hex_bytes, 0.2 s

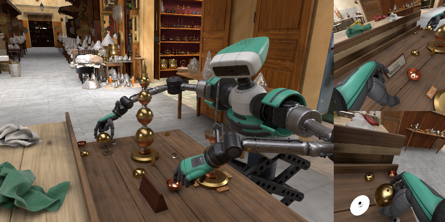R -329 520 1245, -5 91 -42, -100 -1 9, 47, tips 15 4 125, 14 88 126, 6 44 63, -10 41 58, -21 40 52. L 82 465 748, -3 91 41, 100 0 7, 50, tips 15 -2 125, 15 -91 126, 7 -44 74, -10 -40 66, -21 -39 59. Base. Camera 578, 1 29 96, 100 -2 0

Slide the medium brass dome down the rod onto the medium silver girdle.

85A6126B7863804715AB980080080080E7F980180080D7FA8028147EF8008008008008008008008008007A1800800800800800800800800800800800800800800800800800800
